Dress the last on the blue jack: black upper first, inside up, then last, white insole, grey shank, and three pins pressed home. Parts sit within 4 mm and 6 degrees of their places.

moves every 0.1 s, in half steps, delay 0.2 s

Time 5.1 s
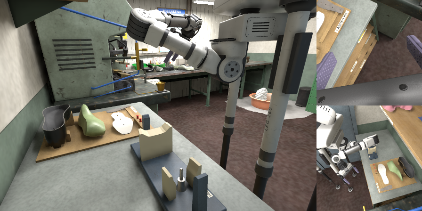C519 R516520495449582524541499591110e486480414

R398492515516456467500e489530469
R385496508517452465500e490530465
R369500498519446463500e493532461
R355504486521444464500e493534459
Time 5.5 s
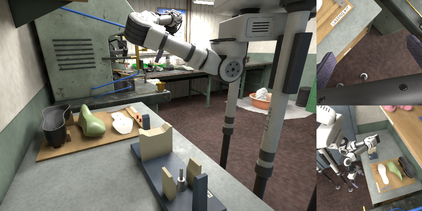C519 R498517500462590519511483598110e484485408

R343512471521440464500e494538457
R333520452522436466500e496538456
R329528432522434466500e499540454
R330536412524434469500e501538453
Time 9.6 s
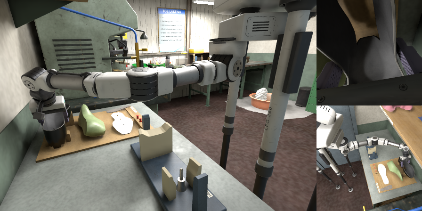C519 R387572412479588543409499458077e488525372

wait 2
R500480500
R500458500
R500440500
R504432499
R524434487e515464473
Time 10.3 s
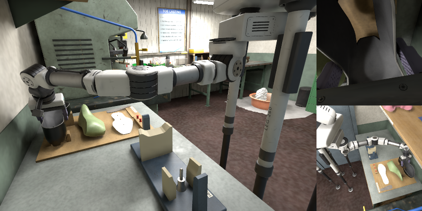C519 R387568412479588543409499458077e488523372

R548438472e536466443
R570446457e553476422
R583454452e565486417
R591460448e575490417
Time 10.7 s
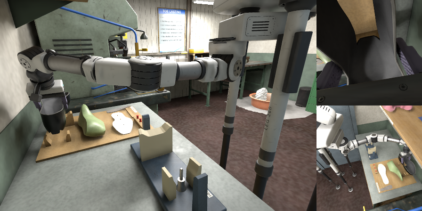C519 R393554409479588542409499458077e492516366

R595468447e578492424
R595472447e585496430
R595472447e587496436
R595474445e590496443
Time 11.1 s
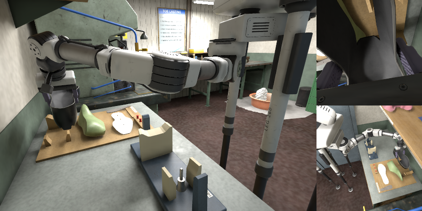C519 R412546399479588542409499458077e508513348

R595476445e590502450
R597480445e591504456
R597480447e591504462
R597482445e596504467
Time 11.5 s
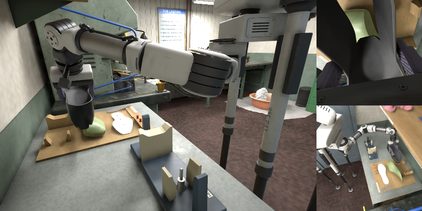C519 R432540387479588542409499458077e527513336

R595482445502500500500e595506473
R597486445e600508479
R597486445
R598488443
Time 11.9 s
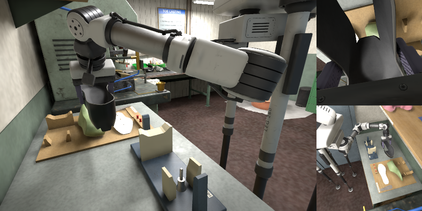C519 R453537376479588542409499458077e548514328

R597488445e596516496
R597492445e594514502
R600496444e593516508
R598500443e594524512
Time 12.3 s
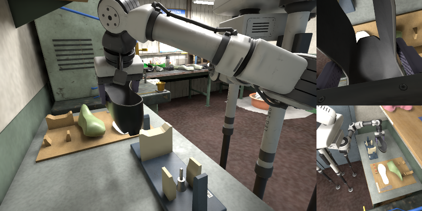C519 R474534364479588543409499458077e569517326

R595502447e588522517
R585510452e580522519
R571518459
R546526472
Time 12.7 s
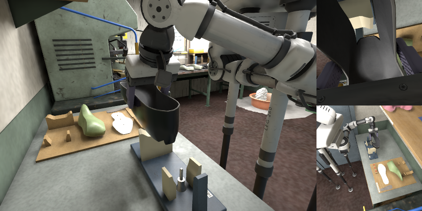C519 R495534353479588543409499458077e589521329

R524530485e532512512
R509520496e517498506
R504506499e509494504
hold
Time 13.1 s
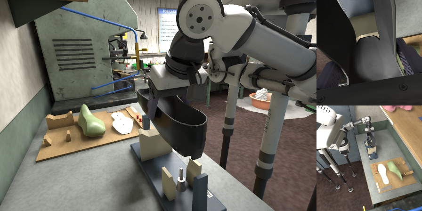C519 R506539347480588543409500458077e599526332

hold
R500502500
hold
R498504500
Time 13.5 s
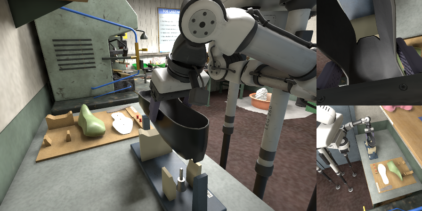C519 R506540347480588543409500458077e600525332

R496514501500500498500
R494524501
R496530501500500498500
R500532502
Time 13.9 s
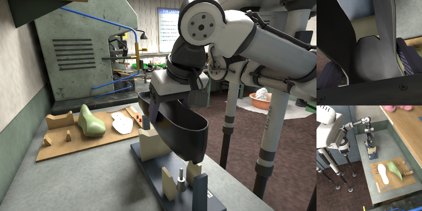C519 R506542347480588543409500458077e599526332

R500534500e509514504
R500534500
R500534500
R500532500
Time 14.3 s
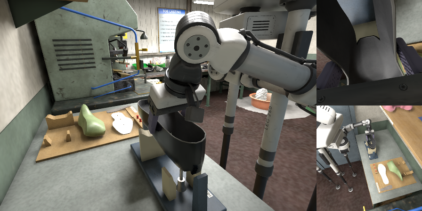C519 R505549347481588543409501458077e600529333

R500530500
R500526500
R500522500
R502518500
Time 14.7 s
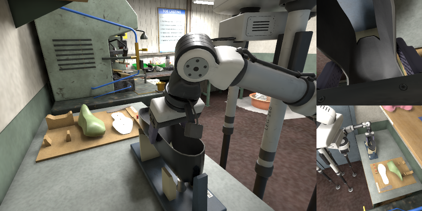C519 R505556347481588543409501458077e601534334

R502514500
R500508500
R500504500
hold
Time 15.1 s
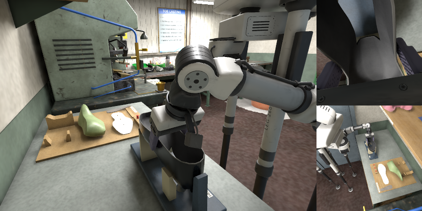C519 R505560347481588543409501458077e601537334

hold
R500500500500500500518
hold
hold
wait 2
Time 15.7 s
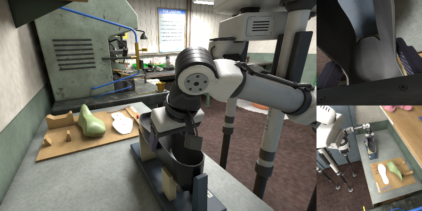C519 R505561347481588543409501458077e601537334

hold
hold
hold
R504480491e502484499
R509458480500500500515e501470496
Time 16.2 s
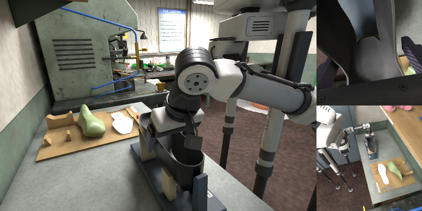C519 R505561347481588543409501458095e601537334

R509442478e499462494
R501440486e492466492
R475452519496498501500e480466487
R448466553493496502500e463470483
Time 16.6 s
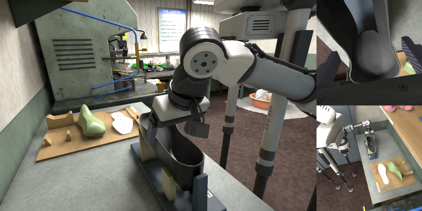C519 R507551343481588543409501458097e601532334

R437480573491494504500e455472483
R434488579489494504500e451474482
R434496579489494504500e442470484
R432496580488494505500e434468484
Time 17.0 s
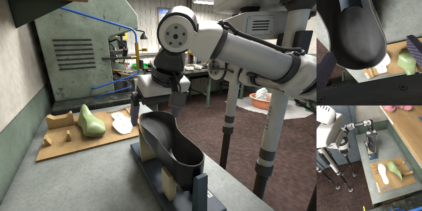C519 R496545355478590537411497455110e595525330

R432500580486494505500e427460487
R432504580486494505500e416462490
R430502578485494505500e409454495
R432504578485492505500e403450502
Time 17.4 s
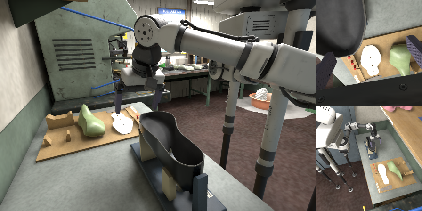C519 R482545372474593527413490452110e580518327

R434506579485492505500e399450509
R432508578484492506500e393448520
R432510578485494505500e388450529
R432510578485494505500
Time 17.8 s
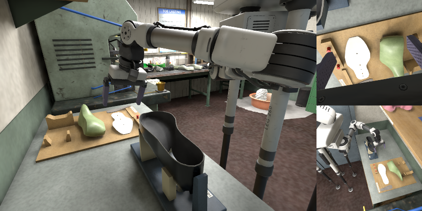C519 R467546389470594514416481449110e559507327

R432510576485492505500
R434512577485492505500
R434516577485494503500e392468565
R432518576487494503500e396476574
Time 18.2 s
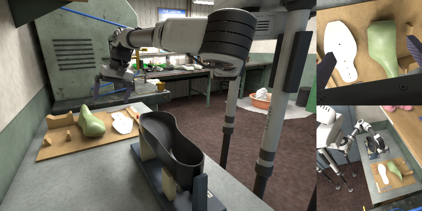C519 R452548406467594502420473447110e534497335

R433522574489494504500e403486578
R433526573489496502500
R440528562491498502500
R449532550494498501500
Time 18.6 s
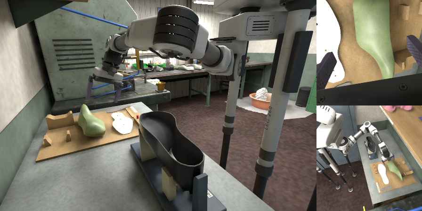C519 R438552422466593491422466447110e511492351

R462536528496498501500
R474534512498498501500
R487520501
R496506499
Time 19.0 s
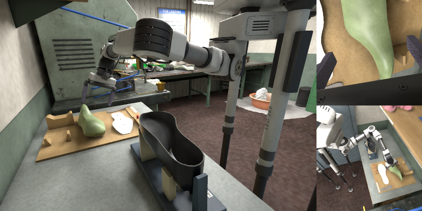C519 R427560431465593486423464447110e497495364

hold
hold
R497522497498500500500e497502503
R491544496
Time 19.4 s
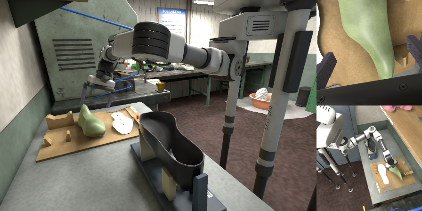C519 R426561431465593486424463447110e496497365

R483556494
R480560491
R480556489
R483548492e490524506
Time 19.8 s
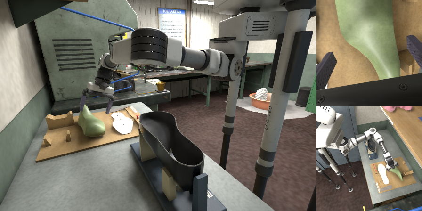C519 R424570430465593485424463447110e495500366

R487538495e492514506
R491528496
R495514497
hold
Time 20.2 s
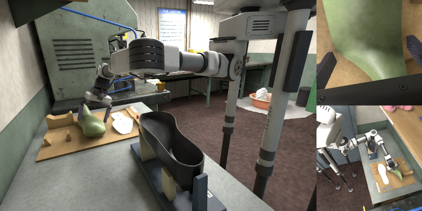C519 R420580428465593485424463447110e493506367

hold
R500500500498500500460
R500500500498500500460
R500500500500500500460
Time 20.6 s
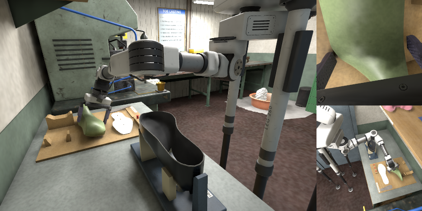C519 R420581428465593485424463447110e493507367

hold
R500500500500500500460
R502502500500500500460
R502502500500500500490
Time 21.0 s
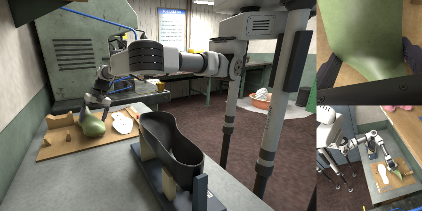C519 R420581428465593485424463447089e492507367

R502502500500500500490
R502502500500500500490
hold
hold
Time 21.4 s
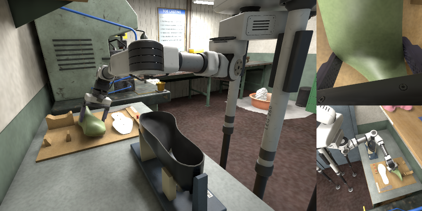C519 R420581428465592485424462447089e492507367

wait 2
R500484500
R500464498
R500442492500506500500
R502430484500514502500e524464479
R504438464500526502500e538468460
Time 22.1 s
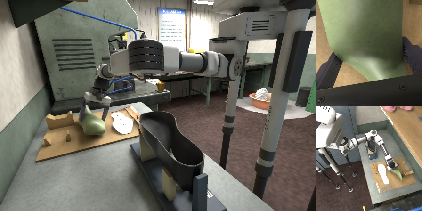C519 R420578428466593485423463447089e493506366

R507454444500536500500e553482441
R510470432500542500500e558496436
R510478432500546500500e562502437
R509486434500548502500e561512441
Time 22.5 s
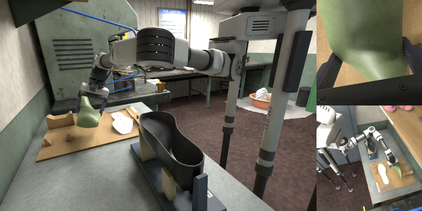C519 R421567421464593491415463462089e501500358

R510490439501548502500e558516448
R510492441500548500500e551520457
R510492441500548500500e546524464
R512496443500548500500e543528467
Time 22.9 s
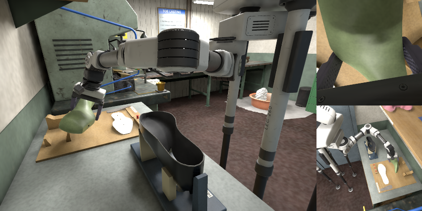C519 R423564407463593505407463495089e513503346

R512498443500548502500e538530472
R513500446500550502500e530532478
R511500445502548500500e525530483
R512502443500548500500e522528487
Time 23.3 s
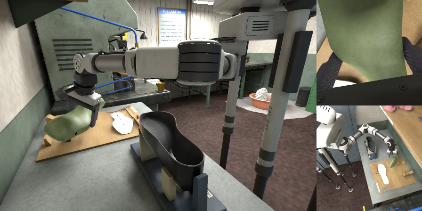C519 R425564394467593518412463529089e522509338

R514506442500548500500e517528490
R515508438500548500500e512528493
R515510438502548500500e503528497
R515516436502548500500e500524498
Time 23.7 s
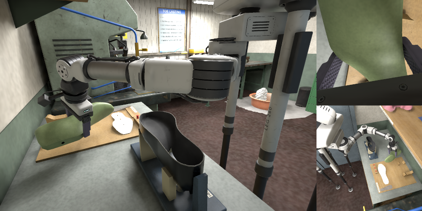C519 R428565382476593529428463559089e527516336

R514520433500546502500e498522501
R513532437500540502500e493520502
R513540447500534500500e493522504
R507548469500522500500e495530505
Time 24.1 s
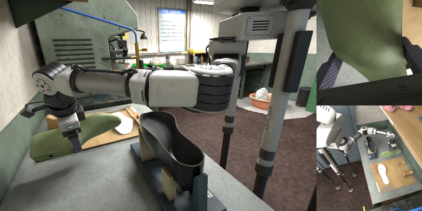C519 R431569368488593536453463580089e527521335

R503548488500510500500e499526504
R502540499500504500500e500516502
R502526500e502512500
R500510500e502508500
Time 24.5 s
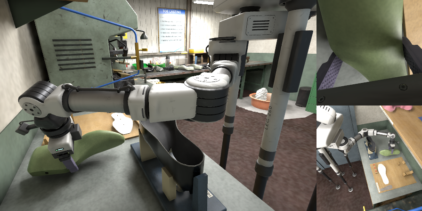C519 R432580360494593537468463587089e526527336

Re502506500
hold
hold
R500498500500500500500
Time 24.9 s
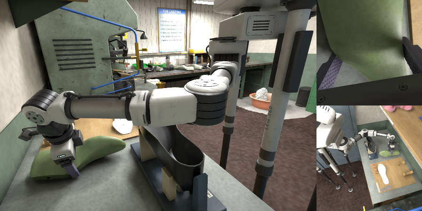C519 R432583360494593537469463587089e526529336

hold
hold
hold
R500496500
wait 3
R500500500500500500521
hold
